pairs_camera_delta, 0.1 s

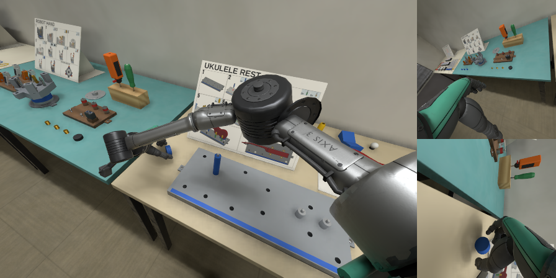R -152 36 608, 58 37 72, -42 -63 66, 39, tips 15 10 124, 15 84 126, 6 44 74, -10 41 66, -21 39 60. L -533 -4 187, -4 73 68, 34 65 -68, 96, tips 15 12 123, 21 -106 124, 4 -106 125, -13 -107 122, -28 -104 102. Base. Head -20 36. Camera 474, 4 -73 -68

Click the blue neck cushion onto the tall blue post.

R: position x=+0 y=+1 z=+0 rotation rx=-0.1 ry=-0.3 rz=+0.2 grip=-1 thumb thumb_x=+0 thumb_y=+3 thumb_z=+0 index index_x=+0 index_y=-2 index_z=+0 middle middle_x=+0 middle_y=+0 middle_z=+0 ring ring_x=+0 ring_y=+0 ring_z=-1 little little_x=+0 little_y=+0 little_z=+0 | L: position x=+0 y=+0 z=+0 | base forward=+0 left=+0 turn_left=+0.0
